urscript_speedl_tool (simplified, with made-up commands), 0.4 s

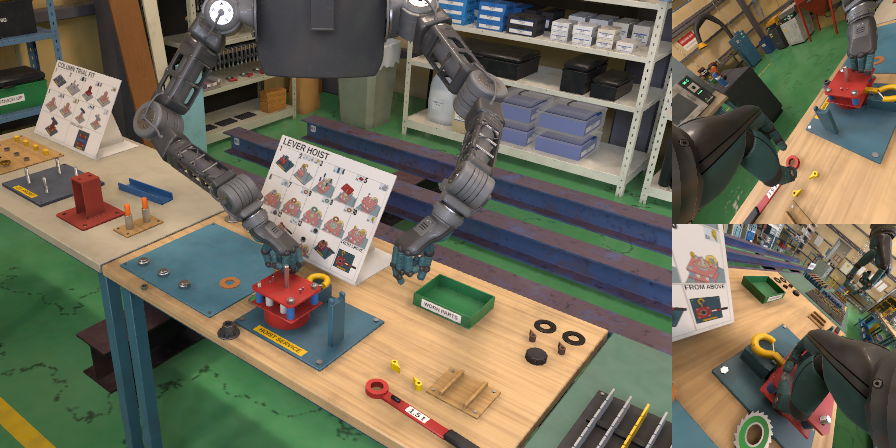R -110 862 1391, 1 100 1, 91 0 -42, 5, tips 18 32 105, 19 62 108, 7 43 71, -10 40 63. L 169 732 1178, 0 100 1, 93 -1 37, 17, tips 15 -25 125, 15 -70 125, 6 -43 74, -10 -40 66. Base. Camera 947, 1 46 89, 100 -2 0

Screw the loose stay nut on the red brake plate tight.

right: speedl(in_tool([0.000, 0.000, -0.005, 0.00, -0.01, 1.88]), a=5)
right: rq_move(255)
right: set_thumb([-0.001, 0.003, 0.000])
right: set_index([-0.001, -0.003, -0.001])
right: set_middle([-0.001, 0.000, -0.012])
right: set_ring([0.000, 0.000, -0.013])
left: speedl(in_tool([0.000, 0.000, 0.000, 0.00, 0.00, 0.00]), a=5)
left: rq_move(211)
left: set_thumb([0.000, 0.000, 0.000])
left: set_index([0.000, 0.000, 0.000])
left: set_middle([0.000, 0.000, 0.000])
left: set_ring([0.000, 0.000, 0.000])
set_base([0.000, 0.000, 0.000])
